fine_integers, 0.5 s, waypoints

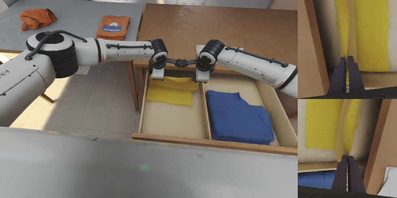R 590 -195 138, 34 -10 -93, 94 -1 34, 4. L 598 -13 121, 33 -10 -94, -94 1 -34, 7. Base. Head 6 60. Camera 136 7 669, 50 5 -87, 10 -100 0
58991,-19497,13822,20168,19599,2516,394,59799,-1337,12090,-20448,21048,-4628,664,0,0,0,981,10496

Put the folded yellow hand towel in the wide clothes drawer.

53832,-19264,7607,20152,18496,3664,0,55599,-1022,6452,-19126,20869,-5522,772,-5,6,0,972,10497
